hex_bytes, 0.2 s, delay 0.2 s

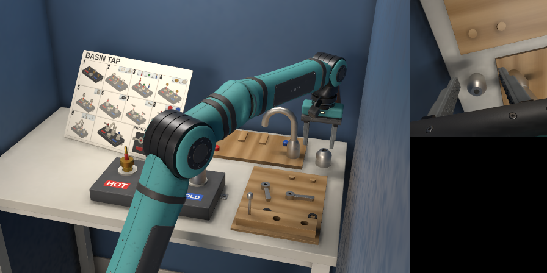R 326 731 1319, 0 100 0, -96 0 27, 63. Camera 837, 0 47 88, 100 0 0

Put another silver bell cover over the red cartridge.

78E7BA8868008008006CE
